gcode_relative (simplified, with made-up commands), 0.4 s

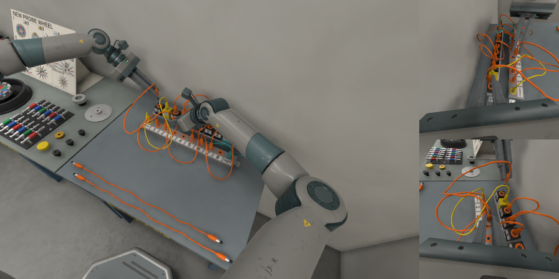R 695 58 112, 18 69 -70, 97 -26 0, 13. L 779 212 142, 18 -68 -71, -97 -26 0, 13. Base. Camera 263 -250 682, 58 20 -79, 42 -90 8

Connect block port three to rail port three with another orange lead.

T1 G91 G1 X-0.1 Y0.4 Z-21.8 A0.5 B0.1 C0.1 S0.0
T2 G91 G1 X0.5 Y0.4 Z-21.5 A0.0 B0.0 C0.0 S0.0
